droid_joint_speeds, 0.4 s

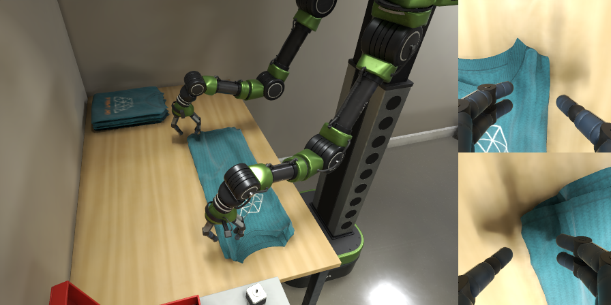R joints -7 21 88 -12 -79 -163, 621 -177 889, -14 -2 -99, -97 20 13, 50, tips 0 -34 146, 12 33 147, -12 33 146. L joints 20 23 84 15 -79 156, 612 388 888, -14 -2 -99, 99 -10 -13, 49, tips 0 34 146, 12 -33 147, -12 -33 147. Torso joints 639. Base. Camera 778 963 1716, -22 -74 -64, -96 28 1

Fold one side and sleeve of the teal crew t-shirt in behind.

[0.02, -0.04, -0.12, 0.02, 0.16, 0.01, 0.60, 0.000, 0.000, 0.000, 0.000, 0.000, 0.000, 0.000, 0.000, 0.000, 0.01, -0.01, -0.17, 0.02, 0.17, -0.06, 0.61, 0.000, 0.000, 0.000, 0.000, 0.000, 0.000, 0.000, 0.000, 0.000, 0.000, 0.000, 0.000, 0.000]
